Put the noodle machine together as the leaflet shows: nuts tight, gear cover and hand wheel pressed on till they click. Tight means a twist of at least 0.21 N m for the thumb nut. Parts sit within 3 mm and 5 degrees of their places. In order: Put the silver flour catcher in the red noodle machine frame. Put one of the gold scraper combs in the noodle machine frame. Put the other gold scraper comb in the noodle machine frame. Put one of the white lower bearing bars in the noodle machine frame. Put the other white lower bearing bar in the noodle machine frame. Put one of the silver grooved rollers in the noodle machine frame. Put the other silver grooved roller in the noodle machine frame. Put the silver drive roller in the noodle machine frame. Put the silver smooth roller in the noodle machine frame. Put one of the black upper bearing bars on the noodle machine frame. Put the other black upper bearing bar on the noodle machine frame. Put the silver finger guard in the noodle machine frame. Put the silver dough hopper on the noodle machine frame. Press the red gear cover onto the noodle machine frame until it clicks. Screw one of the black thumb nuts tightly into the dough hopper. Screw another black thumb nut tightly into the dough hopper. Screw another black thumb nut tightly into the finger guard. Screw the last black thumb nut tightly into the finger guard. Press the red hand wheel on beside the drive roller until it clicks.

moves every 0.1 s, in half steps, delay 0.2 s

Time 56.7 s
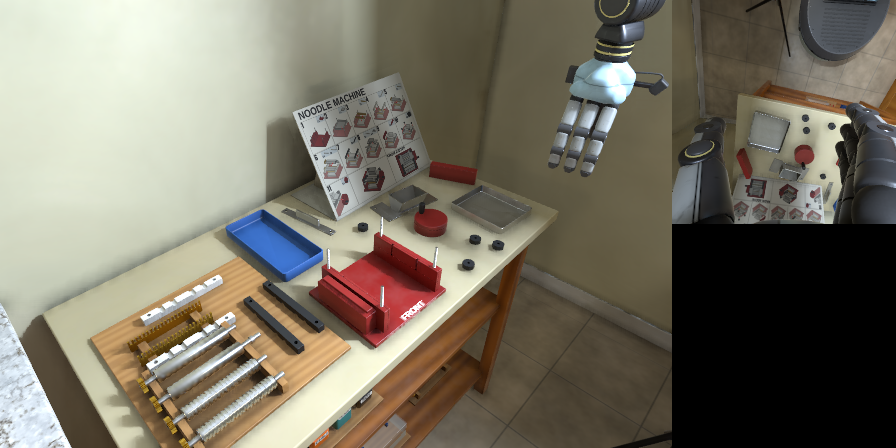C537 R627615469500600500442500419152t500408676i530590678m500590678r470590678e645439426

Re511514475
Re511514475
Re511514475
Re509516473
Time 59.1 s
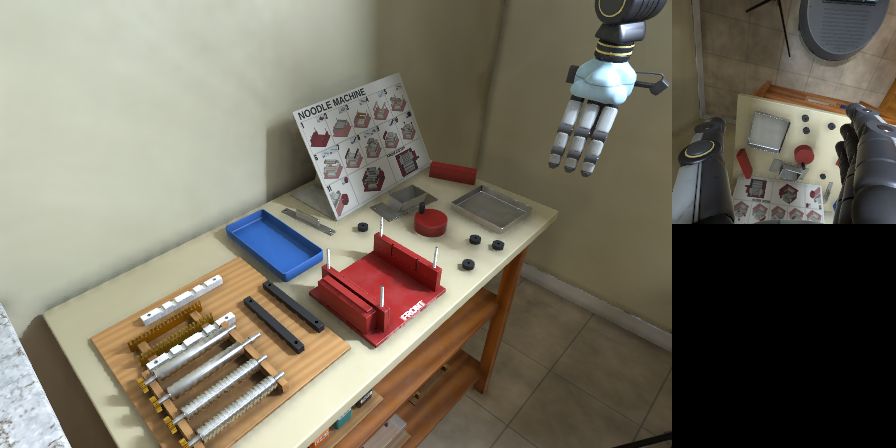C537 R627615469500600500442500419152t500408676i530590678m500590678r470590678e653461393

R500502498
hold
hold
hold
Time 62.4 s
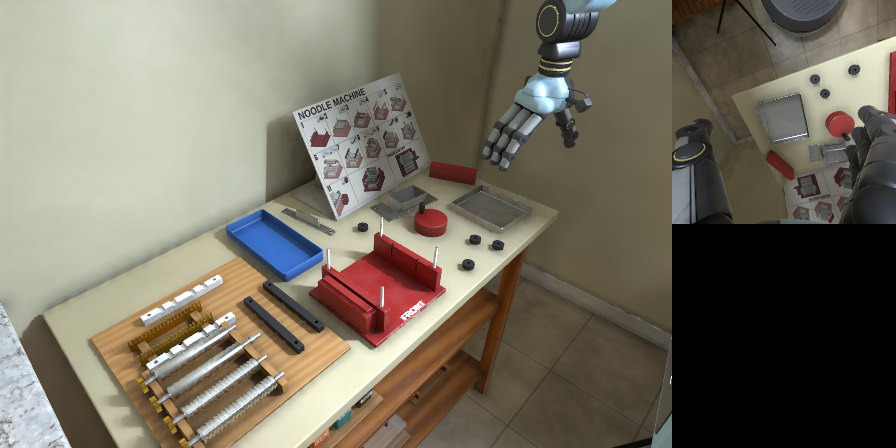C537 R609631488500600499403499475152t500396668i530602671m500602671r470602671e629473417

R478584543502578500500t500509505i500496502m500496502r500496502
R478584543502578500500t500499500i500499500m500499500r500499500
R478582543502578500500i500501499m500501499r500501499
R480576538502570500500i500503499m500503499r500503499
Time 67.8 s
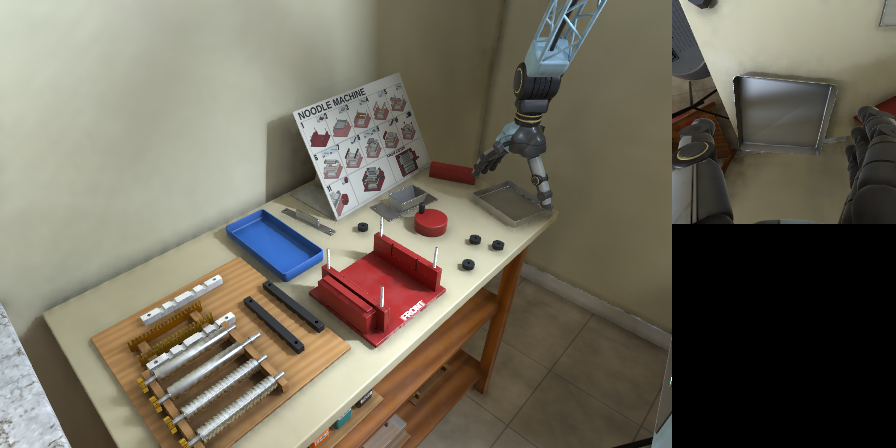C537 R615665511501600500450501587152t500396669i530602671m500602671r470602671e612502443

hold
hold
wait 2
R500506500e494504503
R500514500e492510505
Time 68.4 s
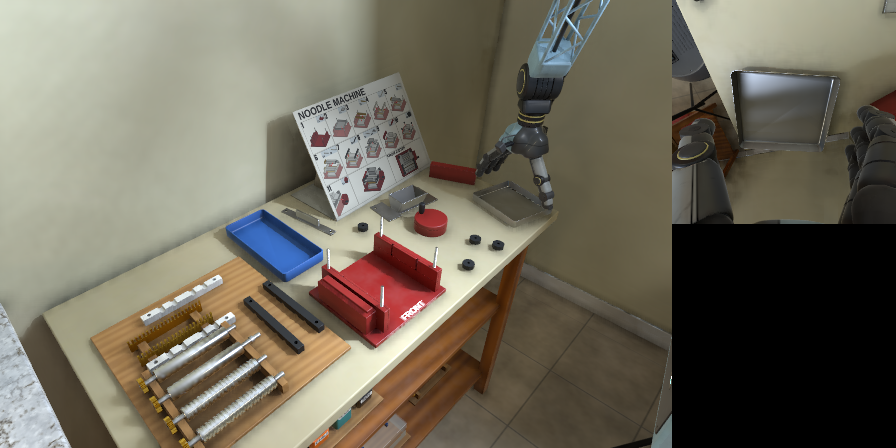C537 R615665512501600500451500587152t500396669i530602671m500602671r470602671e612502443

R500530498
R500540498
R500540498
R500534498
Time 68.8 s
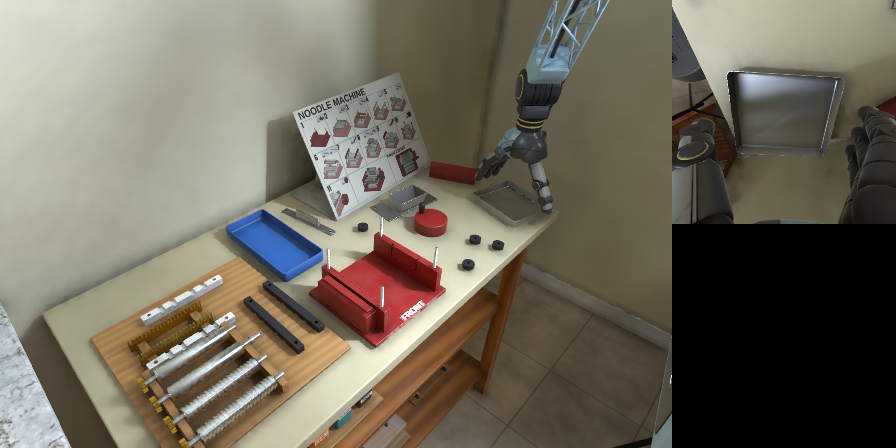C537 R615671512501600500451501587152t500396669i530602671m500602671r470602671e611506445

R500520500
R500512500
hold
hold
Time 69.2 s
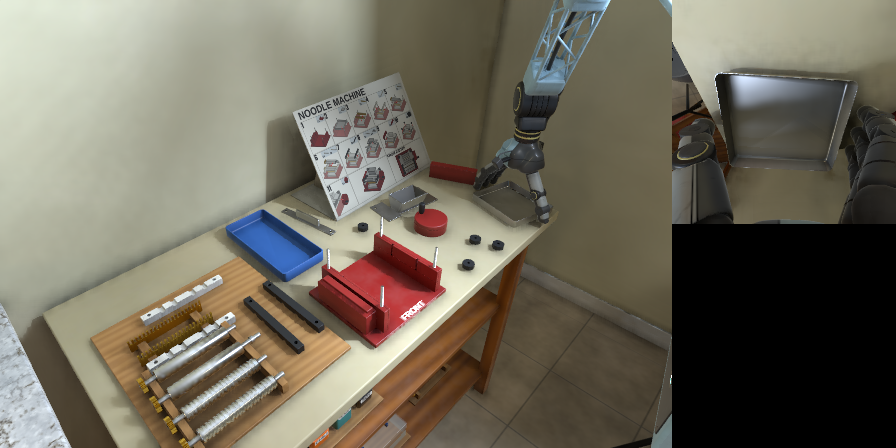C537 R615676512501600500451501587152t500396669i530602671m500602671r470602671e611510447

hold
hold
Rt500505503i500497502m500497502r500497502
R500502498t500509505i500494504m500494504r500494504
Rt500512506i500491505m500491505r500491505
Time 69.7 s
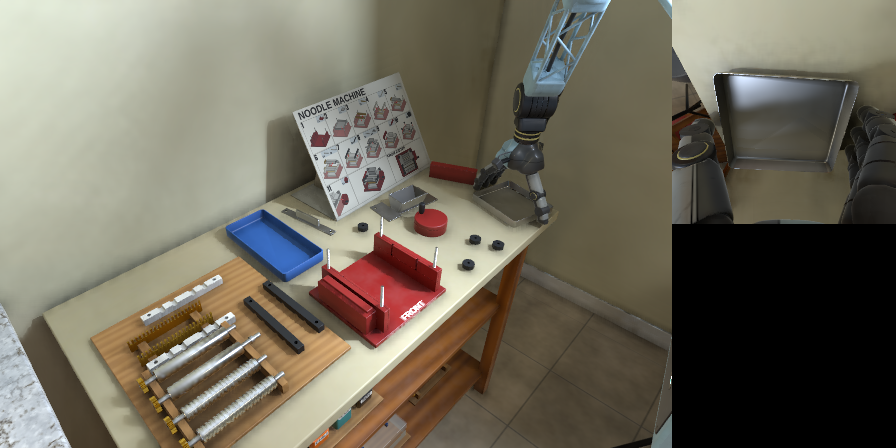C537 R615676512501600500451500587152t500397670i530601672m500601672r470601672e611510447

R500500500t500512505i500489505m500489505r500489505
Rt500510502i500488503m500488503r500488503
R500498500t500502500i500494501m500494501r500494501
Rt500498500i500502500m500502500r500502500
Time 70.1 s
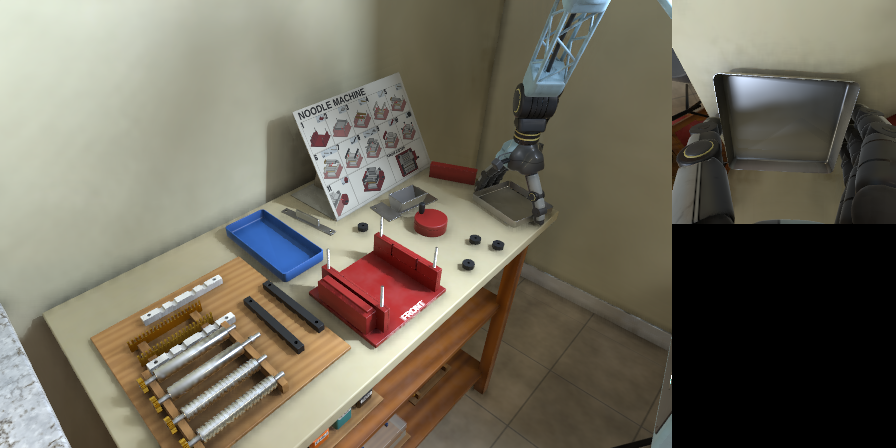C537 R615676512501600500451500587152t500408675i530591677m500590677r470590677e611510447

Rt500505504i500502501m500502501r500502501
Rt500511505i500497502m500497502r500497502
Rt500510504
Rt500514506i500489504m500489504r500489504
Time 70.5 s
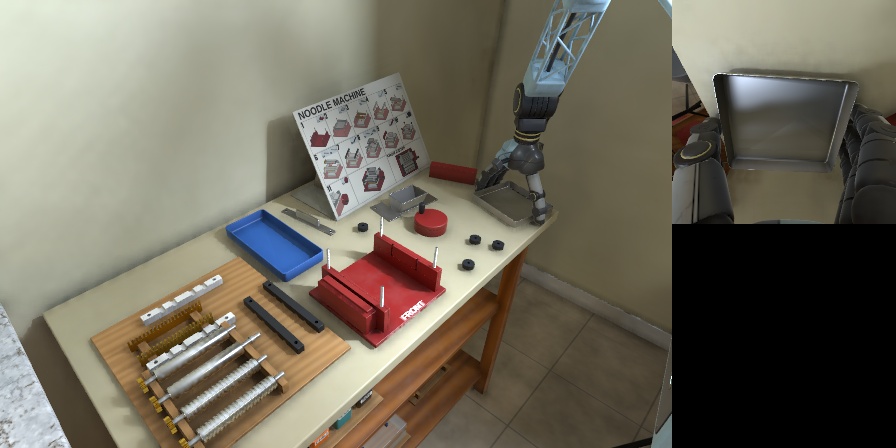C537 R615676512501600500451500587152t500408676i530592677m500591677r470591677e611510447

Rt500514505i500488503m500489503r500489503
R500496500t500515506i500489503
R498492498i500491503r500492503
R491482493i500493502m500493502r500493502
R482472482500498500500
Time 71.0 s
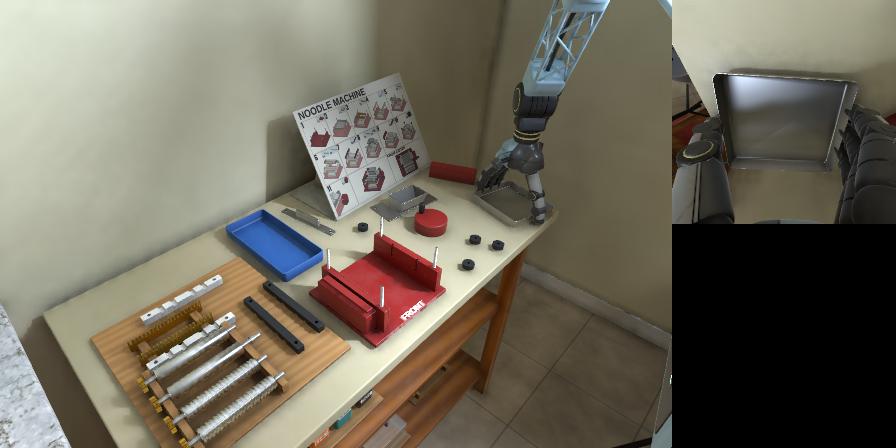C537 R615675512501600500451501587152t500407675i530588678m500588678r470588678e611510447

R464462468500496500500
R447456453500496500500
R431458439500496500500
R424460432500494500500
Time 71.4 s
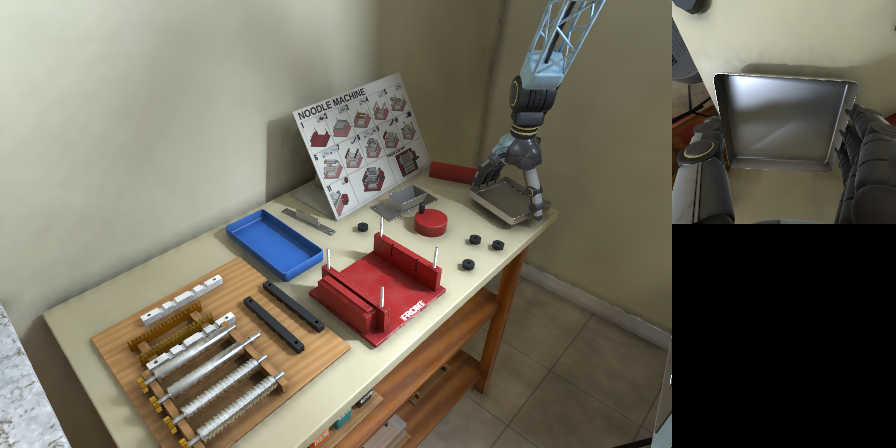C537 R610670507501600500449500586152t500407676i530589677m500588678r470588678e609505443

R420462428498492500500
R418462426498492500500
R418462426498494500500
R418462426498494500500
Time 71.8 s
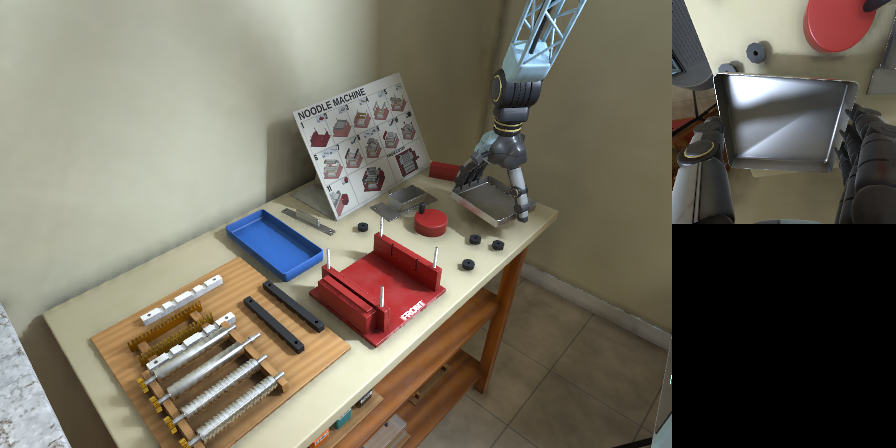C537 R591660490500600500445500583152t500407676i530589677m500588678r470588678e598492430

R418462426498494500500
R418462426500494500500
R420462426500492500500
R420462426498492500500
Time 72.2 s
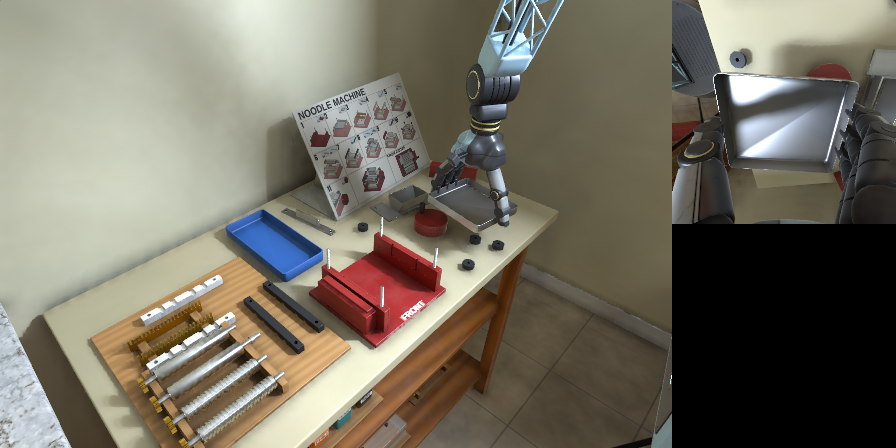C537 R573652475500600500442500581152t500407676i530589677m500588678r470588678e589483416

R420462428498494500500
R418462428498494500500e462474432
R418462426498492500500
R416460427500492500500
